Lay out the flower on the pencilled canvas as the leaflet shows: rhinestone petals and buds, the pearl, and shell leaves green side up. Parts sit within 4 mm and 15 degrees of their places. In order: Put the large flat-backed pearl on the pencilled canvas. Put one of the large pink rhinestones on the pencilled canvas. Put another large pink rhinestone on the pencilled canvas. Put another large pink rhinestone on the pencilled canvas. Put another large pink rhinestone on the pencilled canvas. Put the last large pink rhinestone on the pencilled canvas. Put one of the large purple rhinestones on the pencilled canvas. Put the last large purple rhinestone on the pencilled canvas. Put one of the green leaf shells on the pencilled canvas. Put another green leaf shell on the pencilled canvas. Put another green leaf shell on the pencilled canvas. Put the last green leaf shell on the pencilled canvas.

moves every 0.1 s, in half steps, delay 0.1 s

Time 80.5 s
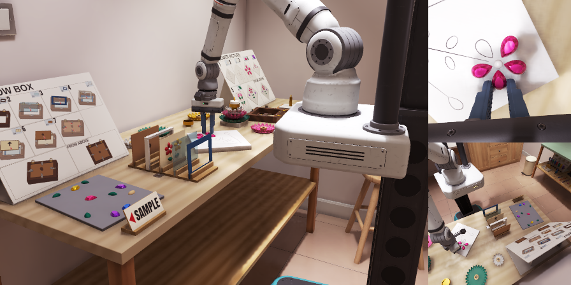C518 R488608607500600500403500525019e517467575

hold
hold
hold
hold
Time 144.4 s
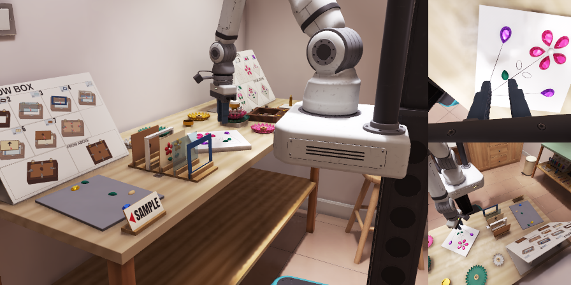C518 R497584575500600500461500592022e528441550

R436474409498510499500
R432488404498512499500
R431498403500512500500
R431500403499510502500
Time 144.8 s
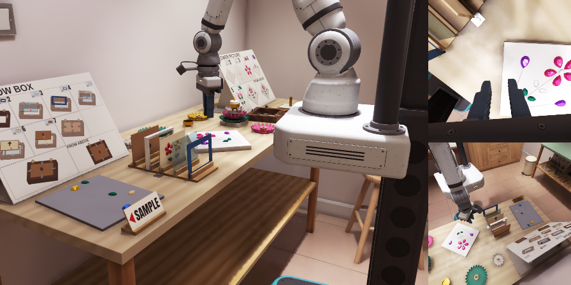C518 R484580557501600501469500595022e524440537

R431502403499510502500
R432502404497510500494
R431502403500512500500
R429502404500512500500
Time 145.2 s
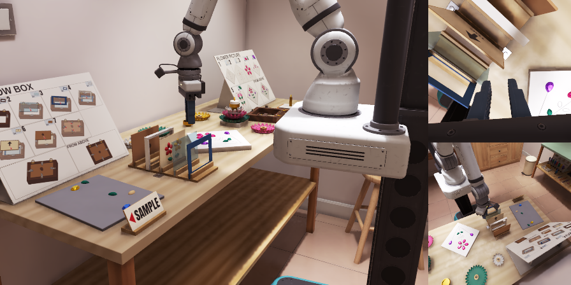C518 R472580540500600500474500597016e517442527

R431502403499510502500
R431502403497510500500
R431500403497510500500
R431500403499512502500
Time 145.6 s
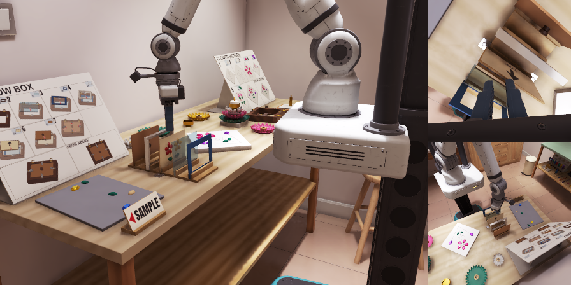C518 R457580518501600500483500599016e510446516

R429502404499510502500
R431502405500510500500
R431508405500510500500
R434516405499512502500
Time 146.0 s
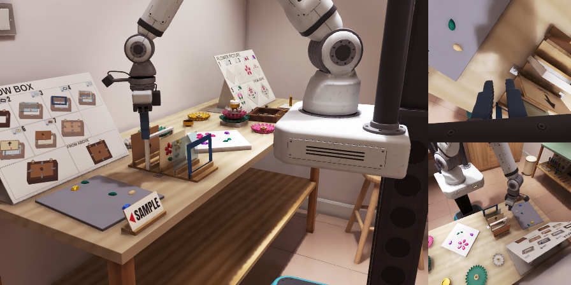C518 R442580499500600501490499600016e503452506

R437536410499512502500
R443556422499510502500
R459576442498510499500
R473582462497510500500
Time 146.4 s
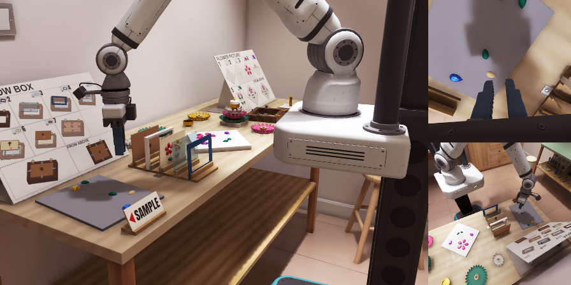C518 R432588485500600501497499600016e494465497

R488572483499510502500
R495554494
R498530499500504500500
R500512500
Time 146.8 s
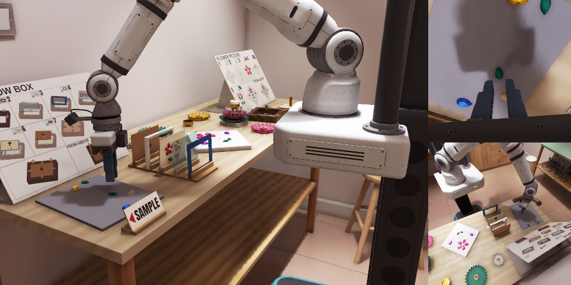C518 R430602481501600500503500600016e488473494

hold
hold
hold
R500518500499496502500
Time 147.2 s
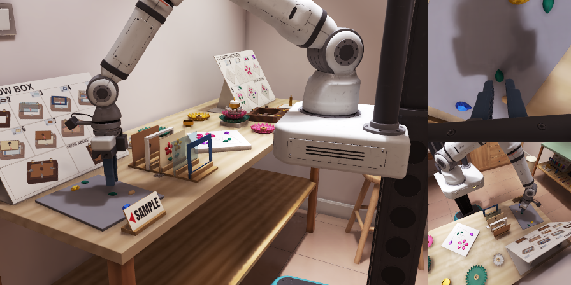C518 R429602481501600500503500600016e488473495

R500536500
R502544501500496500500
R500536500
R500522500
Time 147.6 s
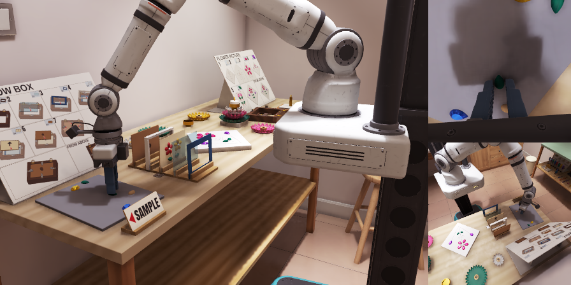C518 R429610481500600500501500600016e486478494

R500512500
hold
hold
R500506500500500500497
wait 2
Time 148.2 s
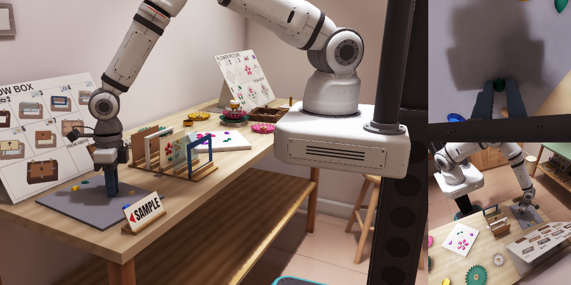C518 R429610481500600500501500600016e485479494

R500506500500500500496
hold
hold
hold
R500506500500500500496
R500506500500500500509
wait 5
R500504500
hold
R500502500
hold
R500500500
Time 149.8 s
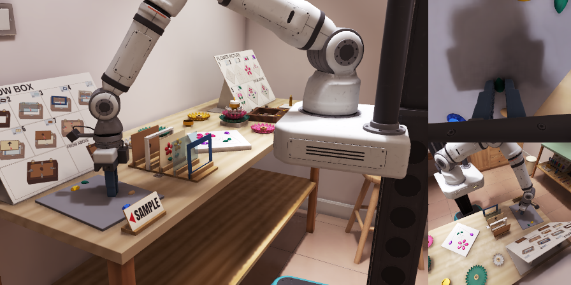C518 R429610481500600500501500600014e486479494

R500496500
R500494500
R503490500
R503488500
R500490500
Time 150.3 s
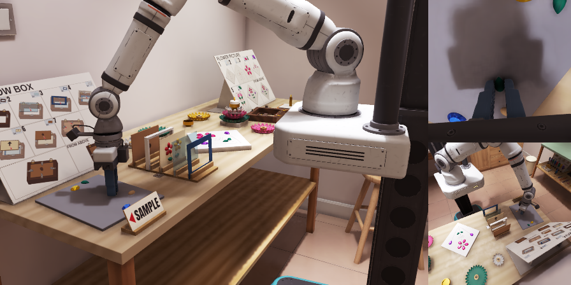C518 R430608481500600500501500600013e486477494

hold
hold
hold
hold
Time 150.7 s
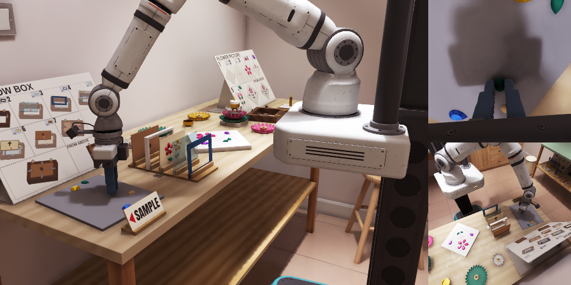C518 R429608481500600500501500600013e486477494

R500482500
R502460501
R504432505500496500500
R509416512
R518408529500492497500
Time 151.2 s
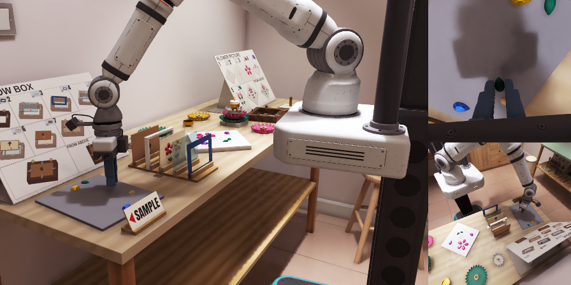C518 R430597482499600500499500600013e491469496

R530410547500492497500
R543426570500490500500
R552448584500490500500
R559472595501490498500
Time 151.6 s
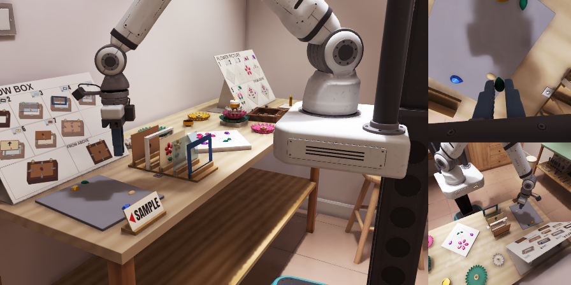C518 R438582494500600500493500600013e501455504

R561488599501490498500
R563496600501490498500
R563498600500492500500
R560500600500492500500
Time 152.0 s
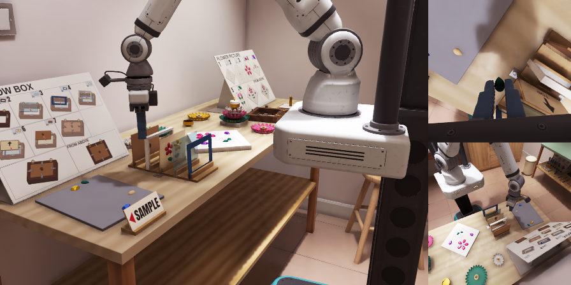C518 R450580514500600499486501599013e507448514

R560500600500490500500
R560500600503490500500
R563500600503490500500
R563500600501492498500
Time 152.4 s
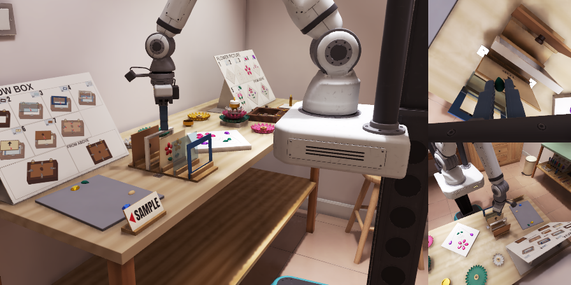C518 R463580534500600500479500598013e513444525

R561500599500492500500
R561500599500490500500
R561498599500490500500
R563498600501490498500
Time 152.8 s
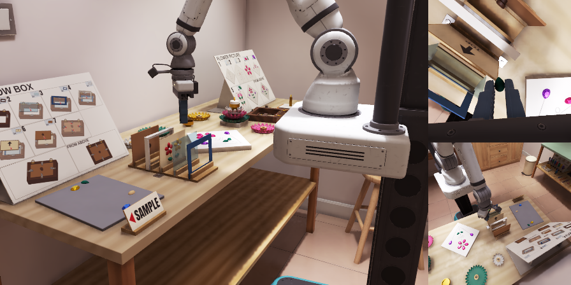C518 R475580554500600499473501596013e519442536

R560500600503492500500
R561506599503490500500
R561512599501490498500
R558528596501490498500
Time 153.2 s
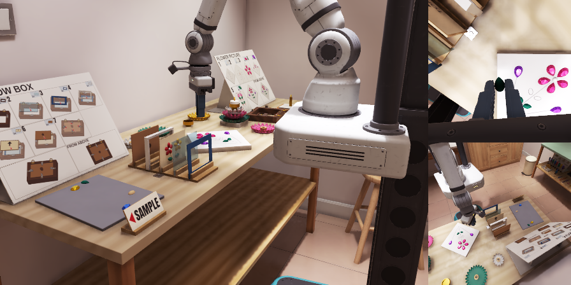C518 R486581571500600500467500595013e525442547

R551546589500492500500
R539566567500492500500
R526576545503490500500
R513570522503492500500
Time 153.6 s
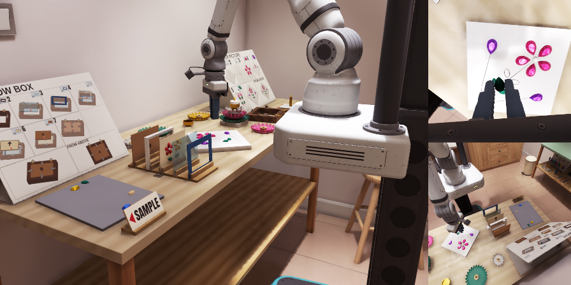C518 R496593588500600499461501592013e524450561

R506554509502494501500
R502530501
R500510500500498500500
hold
